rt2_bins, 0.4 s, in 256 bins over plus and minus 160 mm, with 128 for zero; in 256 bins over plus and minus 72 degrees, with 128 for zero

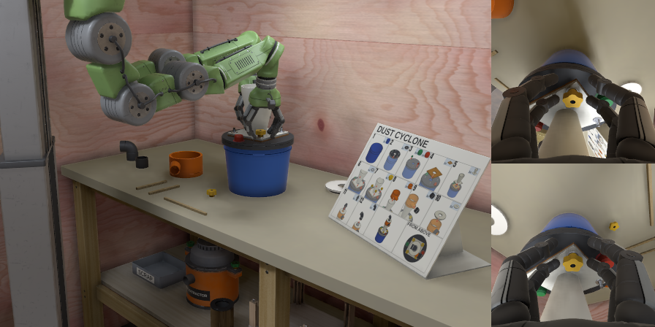R 544 127 209, -2 20 -98, -100 -3 1, 42, tips 18 -29 146, 18 29 147, -18 29 147, -18 -30 147. L 564 315 208, 1 -20 -98, 100 5 0, 42, tips 18 29 146, 18 -29 146, -18 -29 146, -18 29 146. Base. Camera 109 -1577 594, 21 94 -27, 98 -22 0

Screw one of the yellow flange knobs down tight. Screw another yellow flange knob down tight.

0 135 131 128 129 128 182 215 128 137 128 128 119 128 128 119 128 128 138 128 121 125 128 128 128 183 215 128 119 128 128 137 128 128 137 128 128 119 128 128 128 128
